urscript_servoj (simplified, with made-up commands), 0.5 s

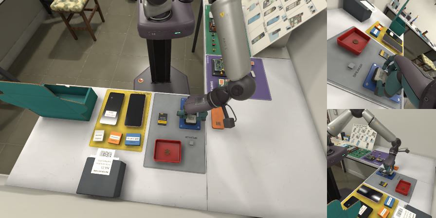R joints -28 56 -10 73 -25 73 136, 584 98 29, 5 -2 -100, -21 -98 1, 22, tips 17 21 107, 17 71 108, 7 45 63, -10 43 56, -22 42 51. Torso joints 638. Base. Camera 827 -23 609, -46 2 -89, 7 100 -1
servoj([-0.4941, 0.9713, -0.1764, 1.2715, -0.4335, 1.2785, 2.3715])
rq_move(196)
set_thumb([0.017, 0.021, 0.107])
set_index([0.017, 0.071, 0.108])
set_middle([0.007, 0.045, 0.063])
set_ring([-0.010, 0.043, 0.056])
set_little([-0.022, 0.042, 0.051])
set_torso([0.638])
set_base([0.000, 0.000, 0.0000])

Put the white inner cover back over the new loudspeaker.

servoj([-0.4937, 0.9765, -0.1763, 1.2698, -0.4326, 1.2743, 2.3727])
rq_move(202)
set_thumb([0.017, 0.020, 0.107])
set_index([0.017, 0.070, 0.108])
set_ring([-0.010, 0.043, 0.057])
set_little([-0.022, 0.041, 0.051])
